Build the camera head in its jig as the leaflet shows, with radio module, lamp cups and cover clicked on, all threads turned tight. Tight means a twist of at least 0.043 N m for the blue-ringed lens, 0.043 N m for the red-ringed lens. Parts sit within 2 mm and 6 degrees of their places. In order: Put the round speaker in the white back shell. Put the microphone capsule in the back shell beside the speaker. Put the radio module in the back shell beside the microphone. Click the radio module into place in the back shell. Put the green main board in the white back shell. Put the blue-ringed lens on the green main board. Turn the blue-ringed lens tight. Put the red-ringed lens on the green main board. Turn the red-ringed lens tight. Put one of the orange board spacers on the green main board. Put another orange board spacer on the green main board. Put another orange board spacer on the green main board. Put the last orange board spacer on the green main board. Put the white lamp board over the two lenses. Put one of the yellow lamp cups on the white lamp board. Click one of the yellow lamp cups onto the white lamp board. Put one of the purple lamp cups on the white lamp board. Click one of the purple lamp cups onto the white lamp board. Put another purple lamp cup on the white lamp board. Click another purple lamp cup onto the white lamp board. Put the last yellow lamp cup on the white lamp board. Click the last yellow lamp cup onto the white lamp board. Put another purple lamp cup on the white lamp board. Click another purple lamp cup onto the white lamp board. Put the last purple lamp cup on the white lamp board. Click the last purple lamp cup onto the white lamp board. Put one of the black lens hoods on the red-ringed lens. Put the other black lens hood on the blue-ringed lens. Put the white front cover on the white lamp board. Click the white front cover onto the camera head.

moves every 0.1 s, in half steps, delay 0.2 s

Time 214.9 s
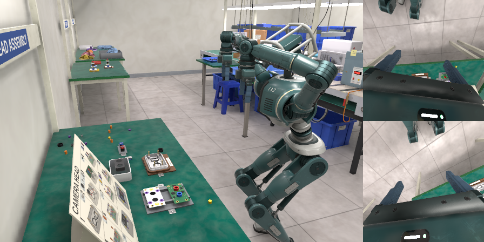C521 R561582623499600500499500400110e595541689 L570585538500600501499501400110e625551491

hold
R500494500 L500494500
R500480500e500482500 L500480500e500482500
R500464500e500464500 L500464500e500464500
R502452499e500454500 L500452500e500454500
R500450500e502456499 L500450500e501454502
R500452500e502458499 L500454500e501456502
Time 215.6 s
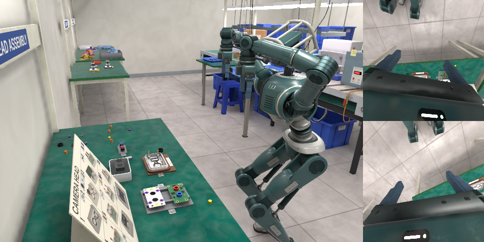C521 R561577623499600500499500400110e595537688 L570580538500600501499501400110e625547491

R500464500e498460501 L500464500e501460497
R500482500e498470504 L500482500e499472496
hold
hold
hold
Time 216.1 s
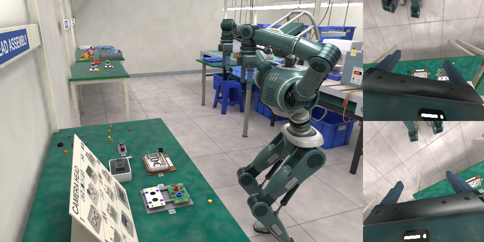C521 R561567623499600500499500400110e595526688 L570570538500600501499501400110e625536491

hold
hold
L499498498500498500500
L500500493501494502500
L500500486503488501500
L502500477504482502500
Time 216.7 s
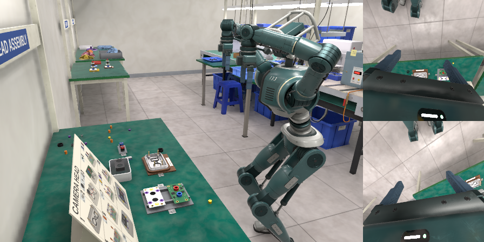C521 R561567623499600500499500400110e595526689 L570570537500600501501501400110e625536491

L500502468507476503500e523516484
L500504461508468504500e528522481
L500506454511462505500e530528477
L500510450514458503500e530536473
L501516448516454502500e530542470
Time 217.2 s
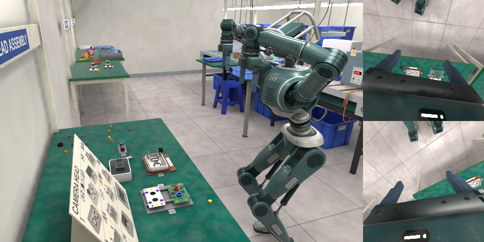C521 R561567623499600500499500400110e595526689 L570571530496600506522507403110e630540487

L502522446517450500500e528550469
L501528448521448498500e528558469
L499536452523446494500e522564471
L495542457523446492500e513568472
L490548468524448489500e504572473
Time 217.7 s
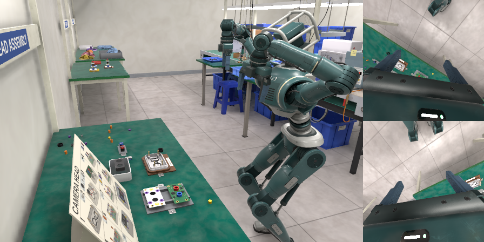C521 R561567623499600500499500400110e595526689 L570576516490597520562522424110e638553479

L485554478527450487500e496576476
L480558492527454482500e484580480
L475560505524458482500e473576485
L470560520522460478500e461572488
L465556533518464476500
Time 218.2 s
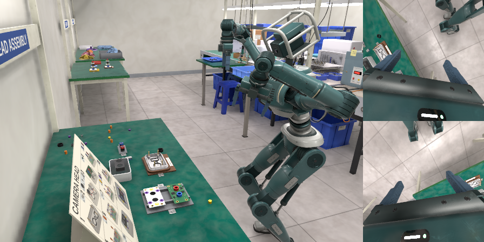C521 R561567623499600500499500400110e595526689 L567590509489592539591525466110e638573472

L462552545514470474500e435560500
Re500498500 L460546556510474472500e430548506
L460538566504476473500e427534510
L460532573498476475500e420522518
L463528573493478476500e422512521
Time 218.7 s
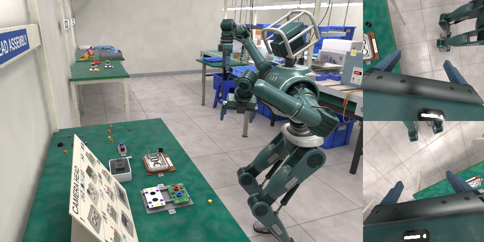C521 R561567623499600500499500400110e595526689 L557604519497587549600506497110e624589472

L469522569488480479500e423496525
L470516563483480482500e427486527
L472512555478476486500e432482531
Re498492504 L474510547475474488500e439472531
Re497498502 L477510537473474492500e448466530
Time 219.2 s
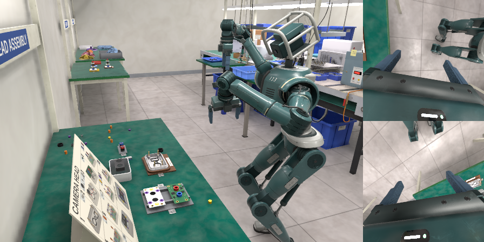C521 R561567623499600500499500400110e595527688 L548610538506591540598486517110e603591478

L477506527471474496500e454462531
L479500519473472499500e463464527
L480498513474474501500e469464526
L481498508476476504500e473464525
L483498504479478505500e482468519
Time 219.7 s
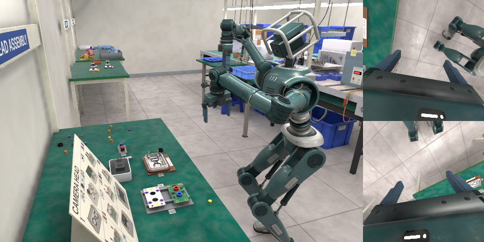C521 R561567623499600500499500400110e595527689 L541612546505598518589487544110e590582485

L486496500482482505500e485474517
L490496499486486504500e488478515
L493498500491490504500
L496498501
L497500499498498501500
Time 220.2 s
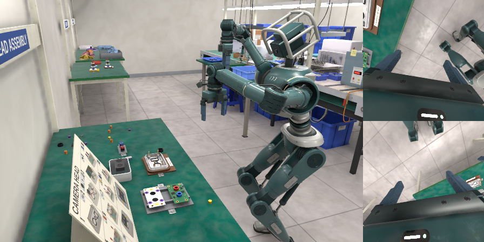C521 R561567623499600500499500400110e595527689 L538611546501600501580499559110e585574491

L499500498
hold
hold
B502499502
B507497509
B514494520
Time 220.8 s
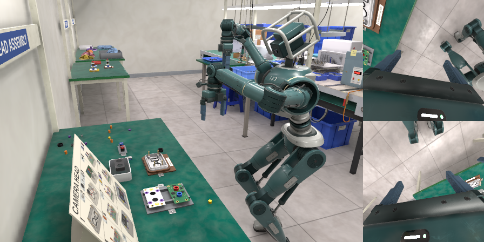C521 R561567623499600500499500400110e595527689 L537611546500600500579500561110e584574491

B522491531
B530488541
B538486550
B544484558
B549482565
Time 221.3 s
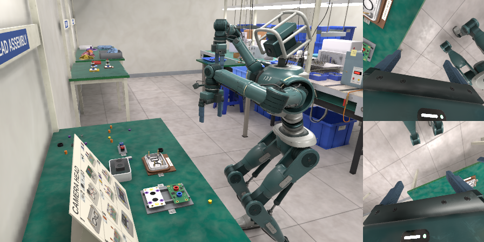C521 R549567618499600500510500400110e579527687 L533611539500600500573500569110e585574490

B553481572
B556480577
B559480580
B561479581
B561479582
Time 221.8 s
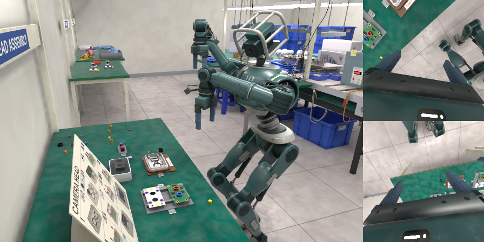C521 R521567601499600500535500406110e534527676 L526611521500600500553500585110e589574486

B560479581
B559480579
B556480575
B552481570
B547483563
